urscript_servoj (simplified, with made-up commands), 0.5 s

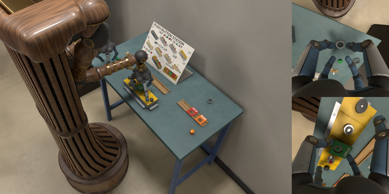R joints 63 -31 -50 121 -23 -99 3, 409 -177 80, 0 0 -100, 91 -40 0, 67, tips 0 -43 179, 127 0 171, 0 44 178, -127 0 172. L joints -11 -16 2 122 1 -107 -20, 402 193 87, -1 0 -100, -87 50 1, 56, tips 0 37 179, 38 0 179, 0 -38 179, -38 0 179. Torso joints 638. Base. Camera -389 -1063 1458, 43 45 -78, 73 -68 1
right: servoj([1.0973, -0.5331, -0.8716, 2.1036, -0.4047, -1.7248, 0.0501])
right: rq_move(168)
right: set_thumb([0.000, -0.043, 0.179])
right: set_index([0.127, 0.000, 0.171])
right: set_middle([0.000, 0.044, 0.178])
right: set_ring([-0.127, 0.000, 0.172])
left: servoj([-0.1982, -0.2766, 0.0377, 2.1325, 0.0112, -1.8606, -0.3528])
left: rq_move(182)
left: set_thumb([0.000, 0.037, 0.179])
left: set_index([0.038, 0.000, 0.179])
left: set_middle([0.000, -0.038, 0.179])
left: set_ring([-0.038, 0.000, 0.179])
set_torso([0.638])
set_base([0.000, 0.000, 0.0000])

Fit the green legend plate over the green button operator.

right: servoj([1.1135, -0.5473, -0.8718, 2.0974, -0.4138, -1.7080, 0.0363])
right: rq_move(186)
right: set_thumb([0.000, -0.042, 0.179])
right: set_middle([0.000, 0.043, 0.178])
left: servoj([-0.1984, -0.2766, 0.0373, 2.1303, 0.0111, -1.8582, -0.3524])
left: rq_move(183)
left: set_thumb([0.000, 0.038, 0.179])
left: set_index([0.038, 0.001, 0.179])
left: set_ring([-0.039, 0.001, 0.179])
